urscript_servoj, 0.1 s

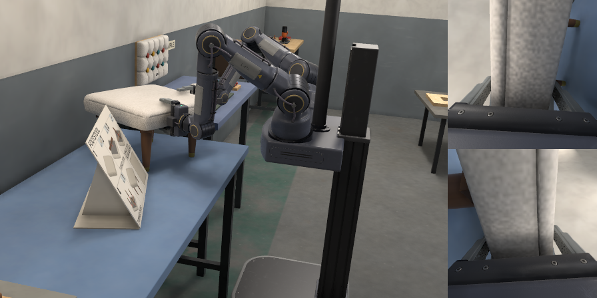R joints 29 61 23 107 -83 -50 -89, 540 -31 212, 52 86 0, 1 -1 100, 100. L joints 11 53 -13 119 129 82 -94, 543 158 210, 84 -54 -1, -1 0 -100, 100. Torso joints 579. Base. Camera -107 1960 734, 21 -92 -32, -97 -24 6
servoj([0.5095, 1.0689, 0.4087, 1.8668, -1.4401, -0.8787, -1.5620]) # right
rq_move(23) # right
servoj([0.1934, 0.9330, -0.2211, 2.0746, 2.2519, 1.4227, -1.6431]) # left
rq_move(23) # left
set_torso([0.579])
set_base([0.000, 0.000, 0.0000])

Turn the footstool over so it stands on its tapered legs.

servoj([0.5729, 1.0229, 0.3780, 1.9176, -1.5049, -0.9248, -1.5392]) # right
servoj([0.2455, 0.9086, -0.2600, 2.1465, 2.1788, 1.4862, -1.6676]) # left
